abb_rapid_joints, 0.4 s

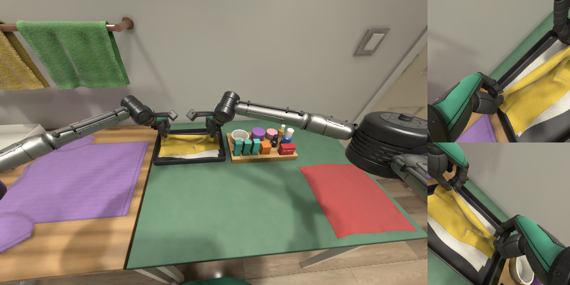R joints 87 28 -90 82 52 -58 54, 629 -48 855, 0 1 -100, 98 18 0, 0, tips 17 45 121, 23 59 125, 5 55 124, -10 43 56, -22 42 51. L joints 81 36 -83 77 55 -54 39, 658 152 836, -1 1 -100, -98 17 1, 0, tips 19 -50 120, 24 -61 126, 6 -52 123, -10 -43 56, -22 -42 51. Torso joints 228. Base. Head -5 36. Camera 149 -8 1282, 71 -7 -70, -9 -100 1
T_ROB_R: MoveAbsJ [87.0,28.1,-90.0,82.4,51.5,-58.5,54.4], vmax, fine, tool0;
T_ROB_R: g_MoveTo 0.0;
T_ROB_R: Set_thumb [17.0,44.6,121.3];
T_ROB_R: Set_index [23.0,59.1,125.1];
T_ROB_R: Set_middle [5.2,55.5,124.0];
T_ROB_R: Set_ring [-9.9,42.6,56.0];
T_ROB_R: Set_little [-21.8,41.9,50.7];
T_ROB_L: MoveAbsJ [81.0,36.5,-82.7,77.1,54.8,-54.1,38.7], vmax, fine, tool0;
T_ROB_L: g_MoveTo 0.0;
T_ROB_L: Set_thumb [18.8,-50.0,119.6];
T_ROB_L: Set_index [24.0,-61.2,125.8];
T_ROB_L: Set_middle [5.7,-51.8,122.9];
T_ROB_L: Set_ring [-10.1,-42.6,55.7];
T_ROB_L: Set_little [-21.8,-41.6,50.7];
Set_torso [228.1];
Set_base [0.0,0.0,0.0];
Set_head [-5.0,36.1];

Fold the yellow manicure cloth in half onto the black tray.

T_ROB_R: MoveAbsJ [86.1,26.7,-90.1,79.3,51.8,-57.5,53.0], vmax, fine, tool0;
T_ROB_R: Set_thumb [18.1,63.7,112.0];
T_ROB_R: Set_index [20.9,45.4,119.7];
T_ROB_R: Set_middle [5.1,44.9,118.1];
T_ROB_R: Set_ring [-10.0,42.9,56.0];
T_ROB_R: Set_little [-21.0,41.1,51.1];
T_ROB_L: MoveAbsJ [80.7,34.9,-83.0,74.0,55.2,-52.7,37.5], vmax, fine, tool0;
T_ROB_L: Set_thumb [18.8,-64.5,112.2];
T_ROB_L: Set_index [20.9,-44.5,119.5];
T_ROB_L: Set_middle [4.9,-44.0,118.7];
T_ROB_L: Set_ring [-10.5,-42.1,55.8];
T_ROB_L: Set_little [-21.3,-41.2,51.4];
Set_head [-5.0,36.0];
